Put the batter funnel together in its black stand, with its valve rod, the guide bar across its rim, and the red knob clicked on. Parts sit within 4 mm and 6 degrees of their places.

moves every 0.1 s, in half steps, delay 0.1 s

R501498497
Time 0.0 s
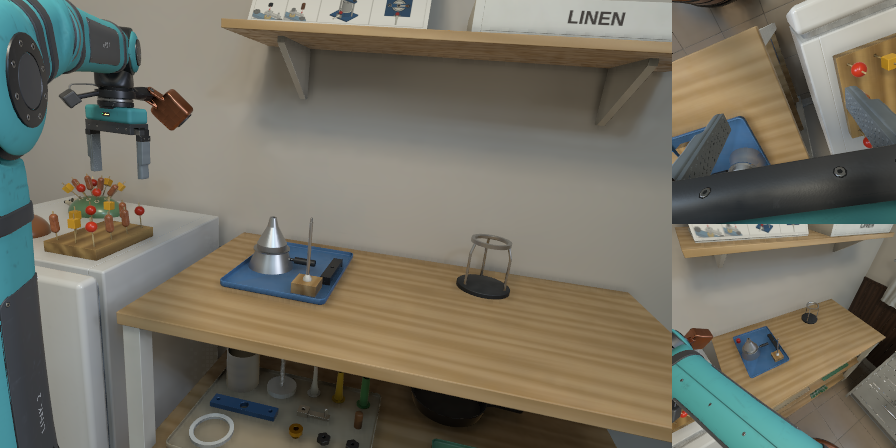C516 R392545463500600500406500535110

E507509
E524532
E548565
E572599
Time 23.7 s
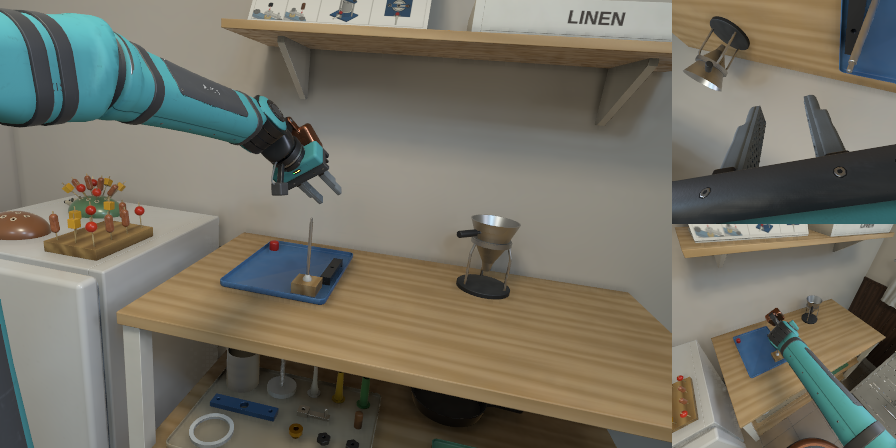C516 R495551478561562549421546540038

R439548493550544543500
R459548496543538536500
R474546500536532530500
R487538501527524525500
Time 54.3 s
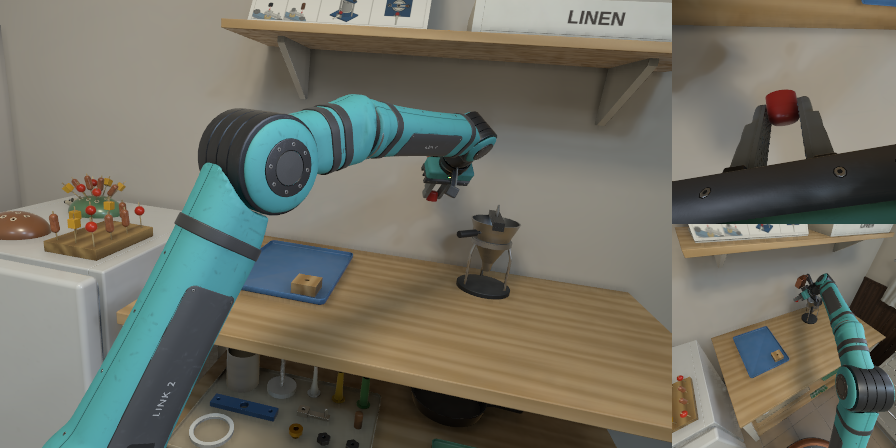C516 R570552521493571570400499490027

R641460460500534498500
R638464459500536498500
R630474461500536500500
R615486465500536500500
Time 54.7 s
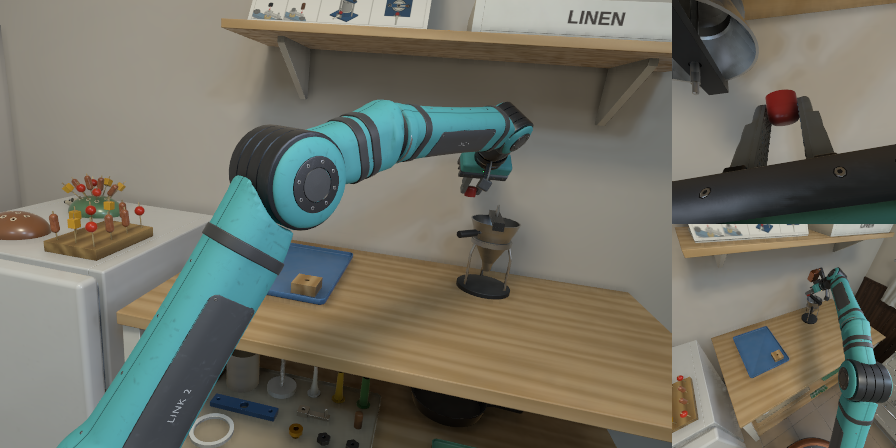C516 R593546514506571570400499509027

R588500474500532500500
R562508481500528498500
R536508487500520498500
hold
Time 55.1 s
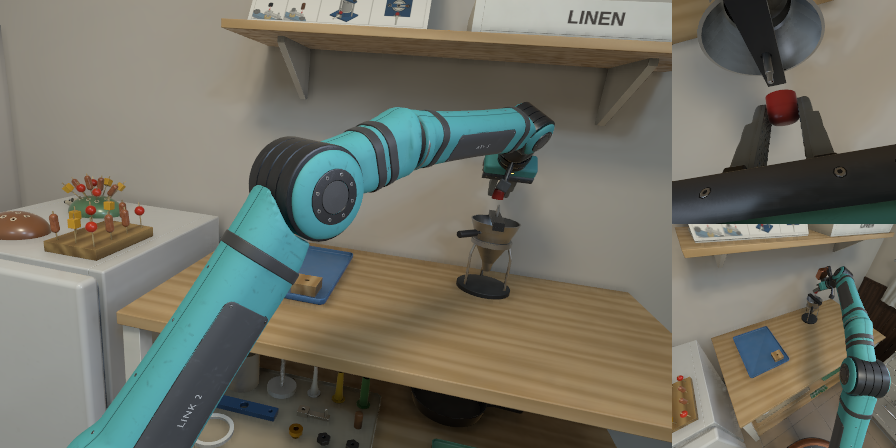C516 R605547511517571569403499525027

hold
hold
R498498499
hold
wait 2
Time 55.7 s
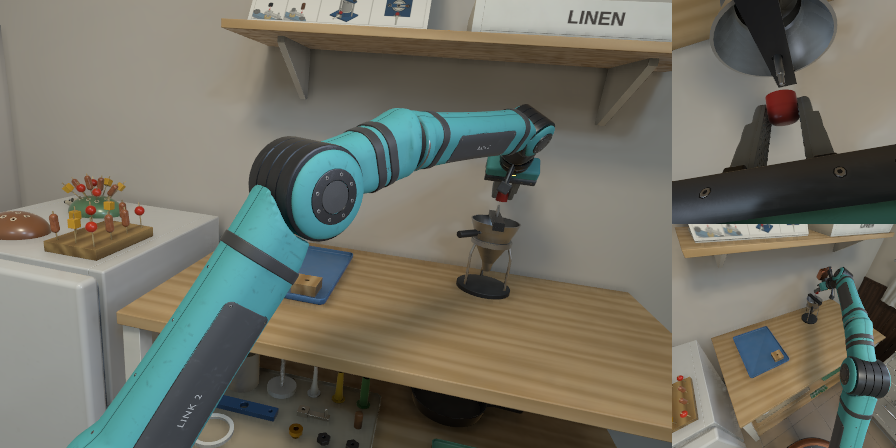C516 R606548511519571568404500527027

hold
R494496500
hold
hold
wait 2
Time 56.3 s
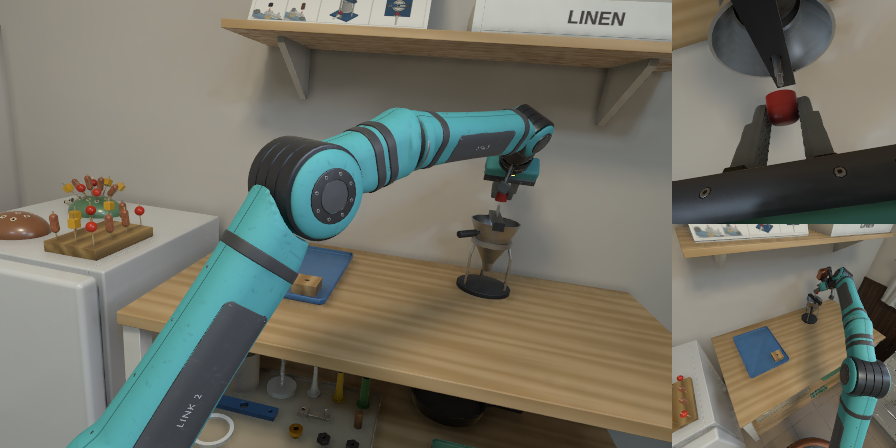C516 R606548511519571568404499527027

hold
R498500499
R496504499
R496508499501500502500
R496510499
R498510499
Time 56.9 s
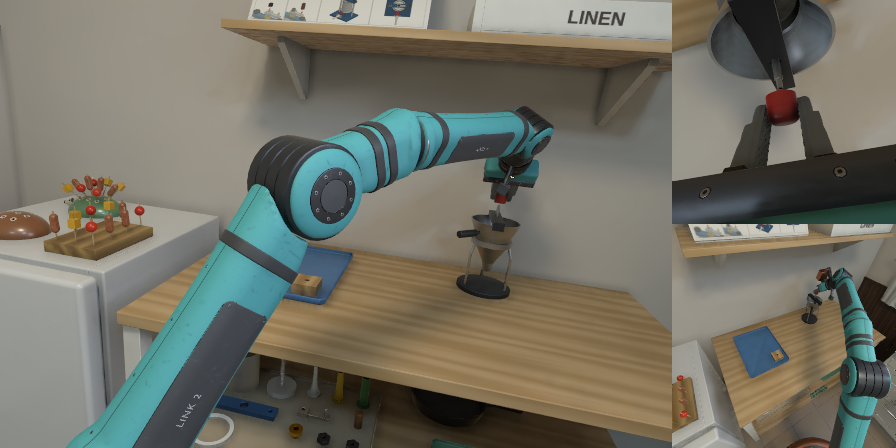C516 R605549511518571568404499527027

R498512499
R498510499
R498510499
hold
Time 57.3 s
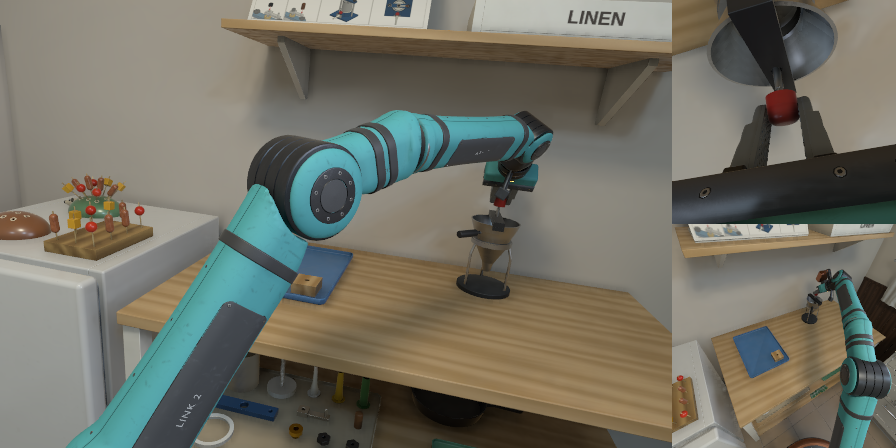C516 R605552511518571568404498527027

hold
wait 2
R496504499
R496512501
R498518501
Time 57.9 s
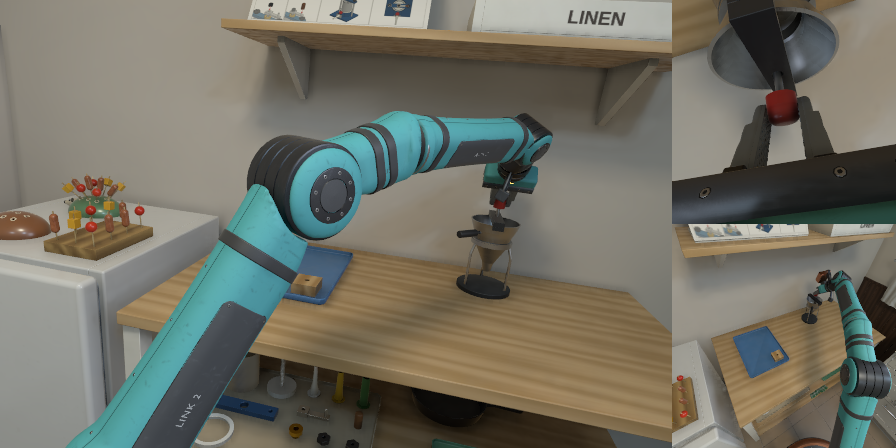C516 R605553511518571568404499527027

R499522502
R501524502
R499522504
R501514502
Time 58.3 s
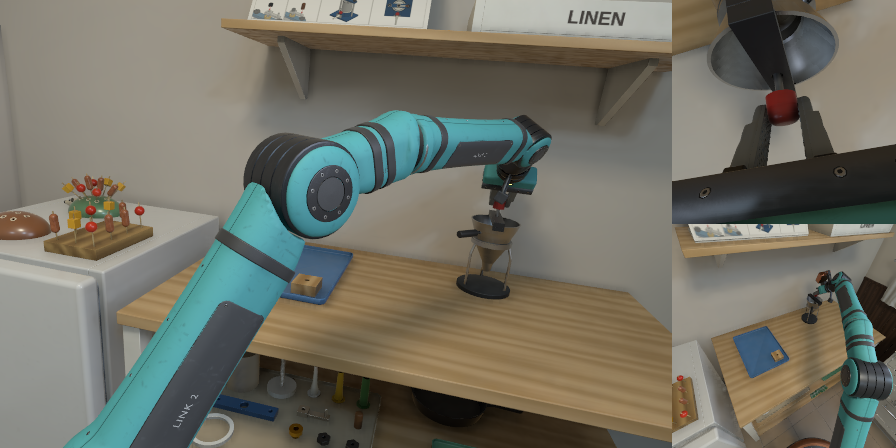C516 R605553511519570569404499527027

R499502502
R498492501
R498484501
hold
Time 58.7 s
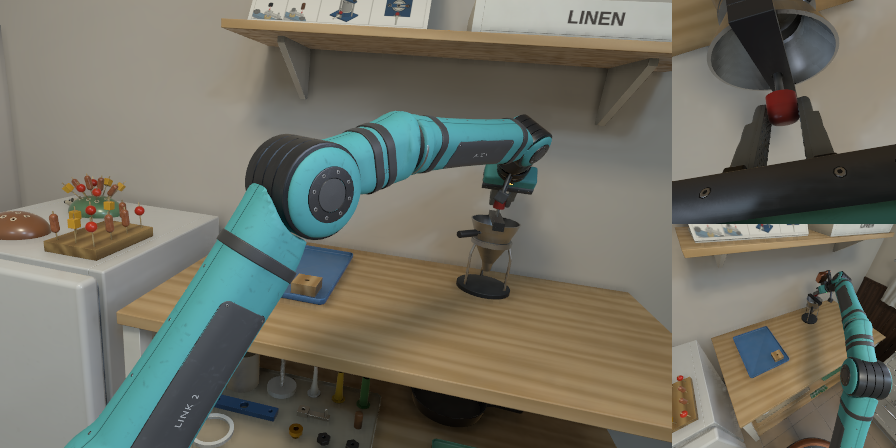C516 R605553511518571568404499527027

hold
hold
hold
R498494499
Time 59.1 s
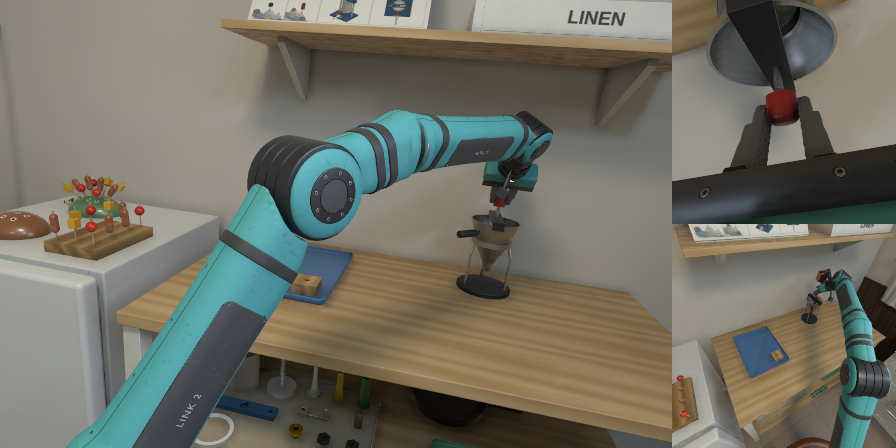C516 R605551511518571568404499527027

hold
R498496499
R498502499
R498508499498500501500
R498514499
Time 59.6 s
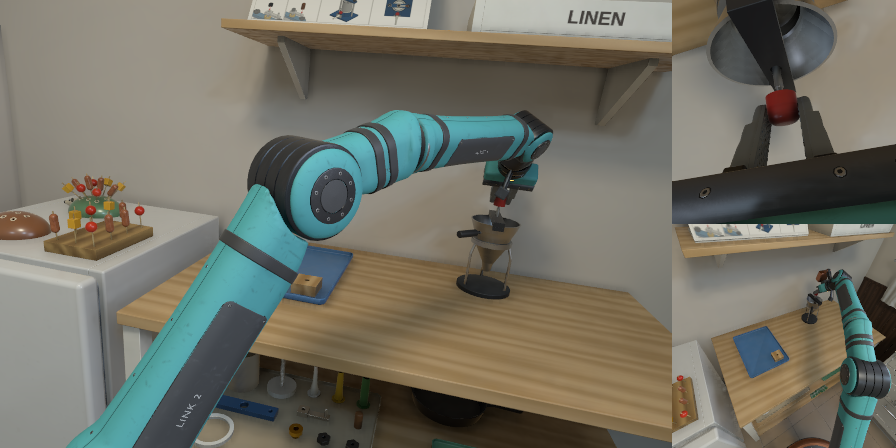C516 R605551511518571568404498527027

R498516499
R498516501
R498520501
R499526502
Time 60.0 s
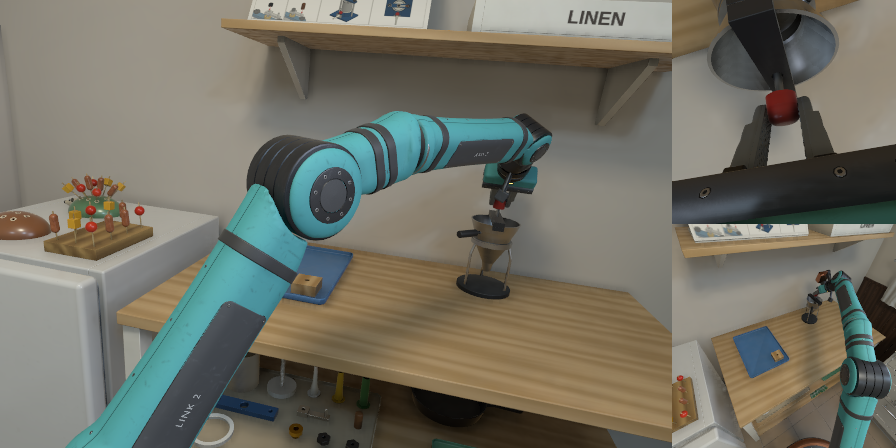C516 R605553511518571568404499527027

R499532504
hold
R501530504
R501516502
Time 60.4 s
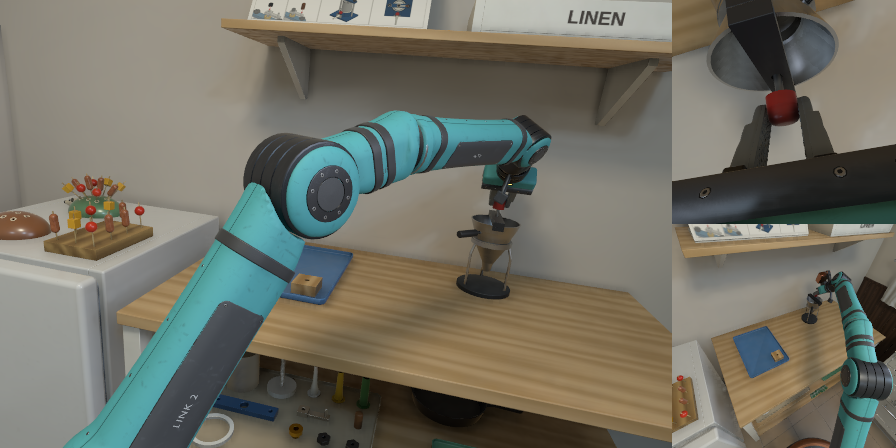C516 R605553511519570569404499527027

R500502500
R500490500
R498478499
R496476499
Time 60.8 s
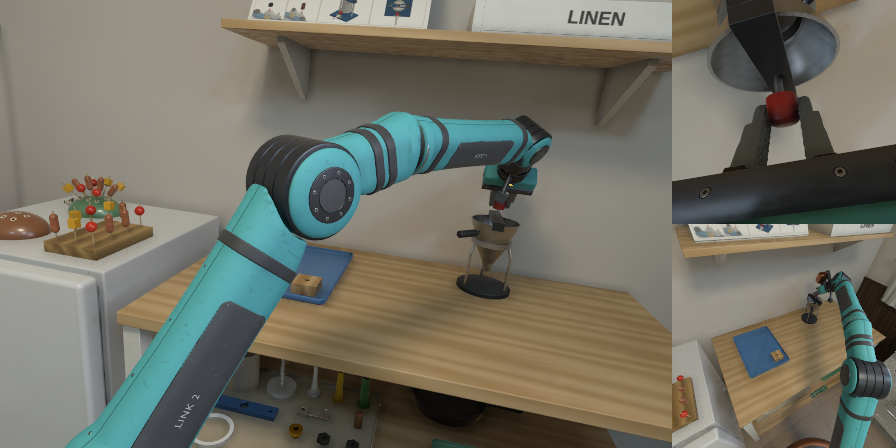C516 R606553511518571568404498527027

hold
hold
R497492497
hold
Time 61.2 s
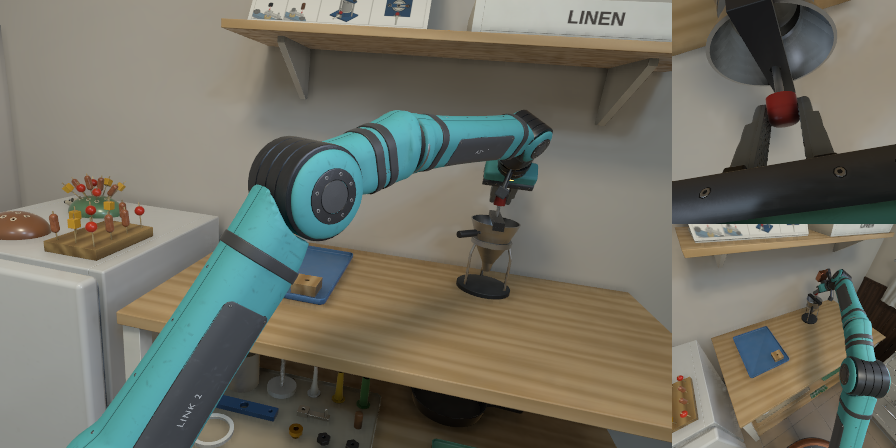C516 R605551511518572568404499527027

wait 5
R497500497
R497504497
R497510497
R495512497501500502500
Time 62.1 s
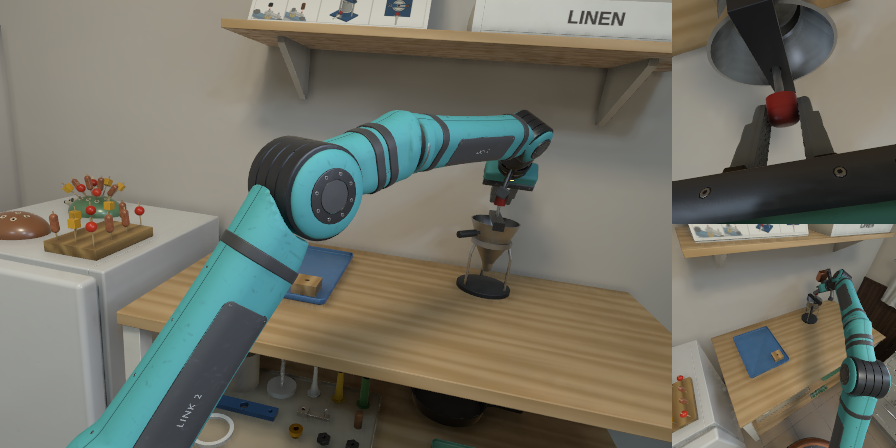C516 R605551511518571568404498527027

hold
R495502497500500500517
R495498497500500500500
hold
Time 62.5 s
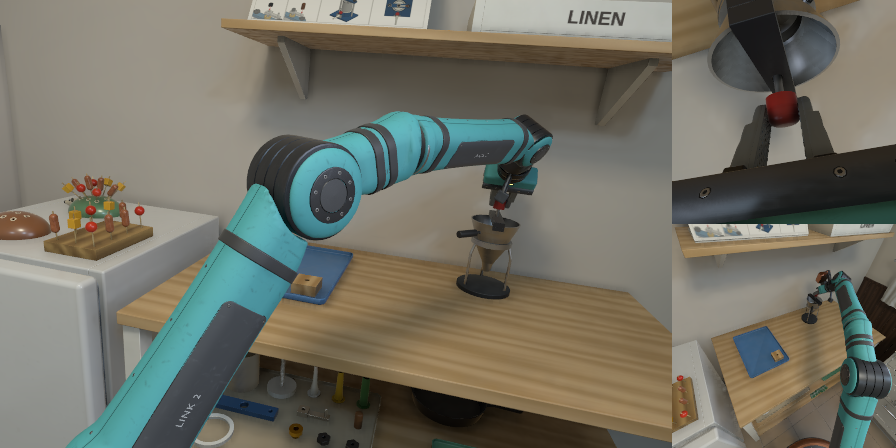C516 R605553511518571568404498527044

hold
R497494497
R493478483
R490458463500500500508
R484432444
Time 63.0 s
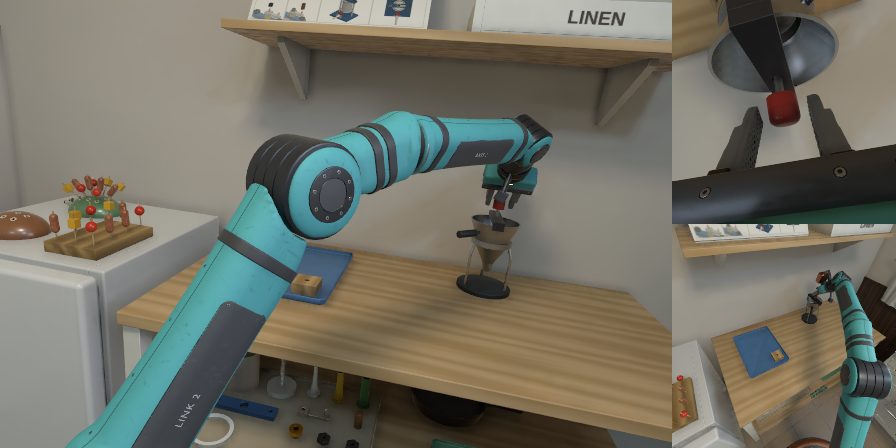C516 R605552510517571568404498527044

R481414433500500500512
R481408433
R482408436500500500504
R484422449
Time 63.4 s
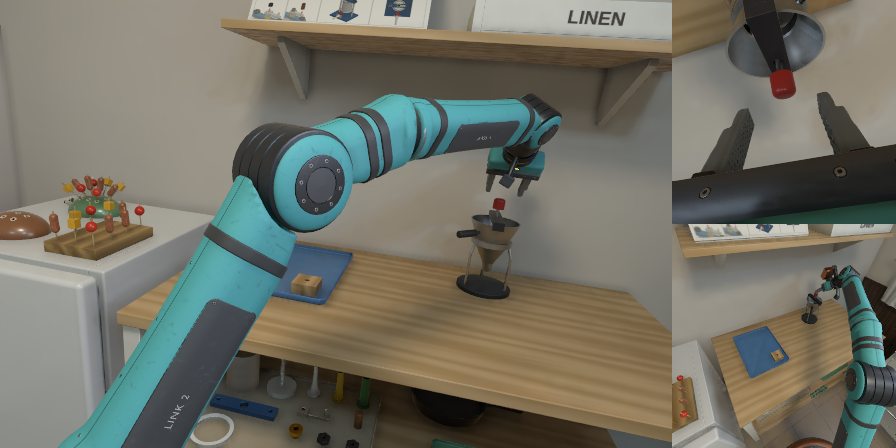C516 R603539500517571568404498527066

R487440462
R489462476
hold
R496490495
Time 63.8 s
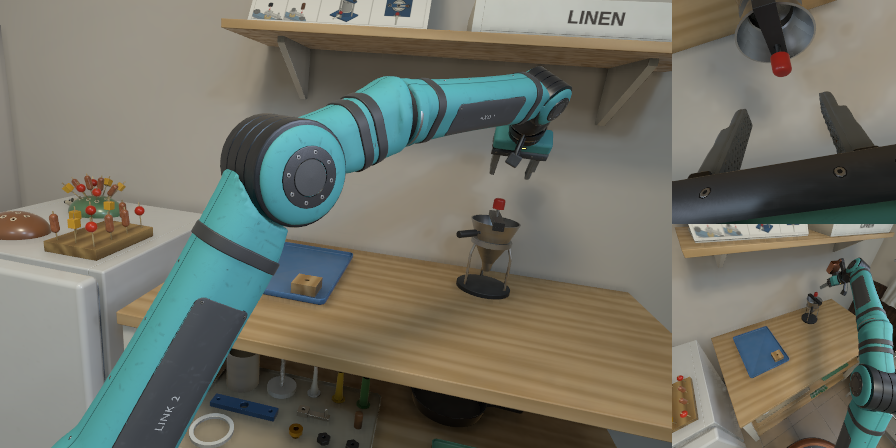C516 R601531494517571568404498527066

hold
hold
hold
hold
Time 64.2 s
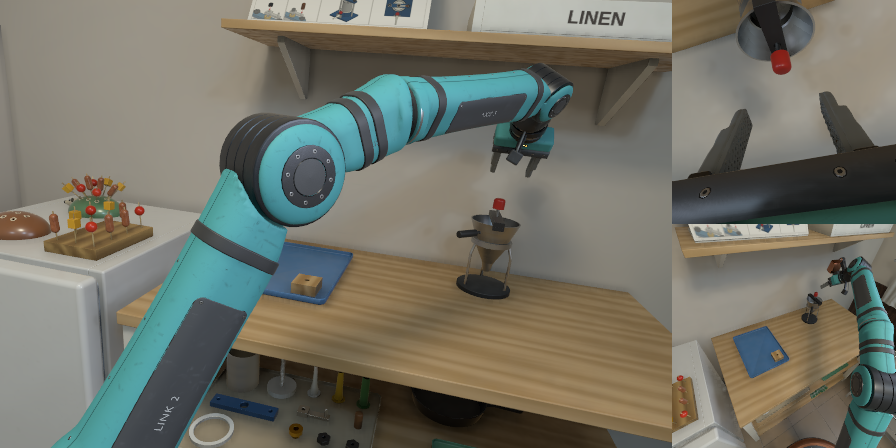C516 R601530494517571568404498527066

hold
hold
hold
hold
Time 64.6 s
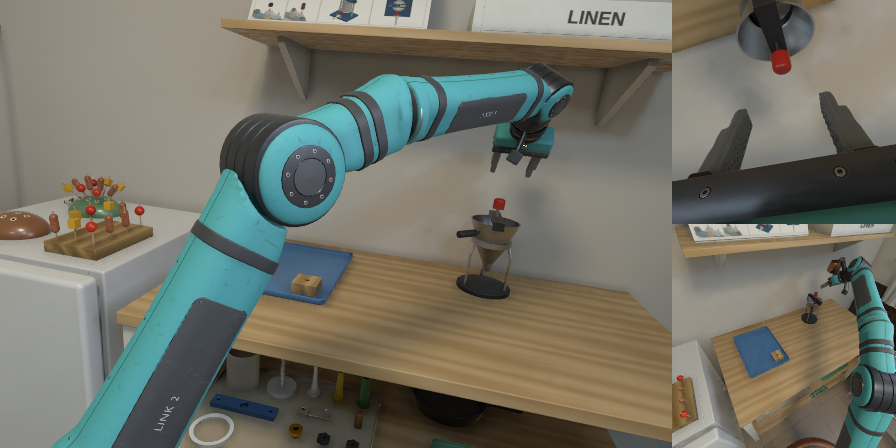C516 R601530494517571568404498527066

hold
hold
hold
hold
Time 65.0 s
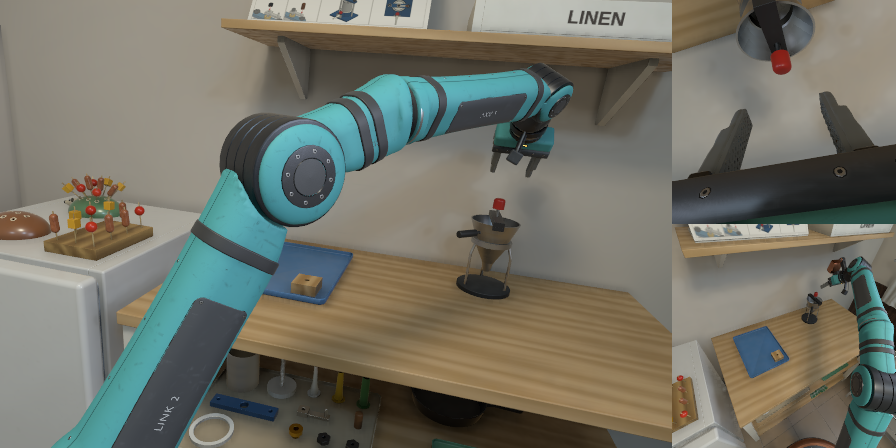C516 R601530494517571568404498527066

done
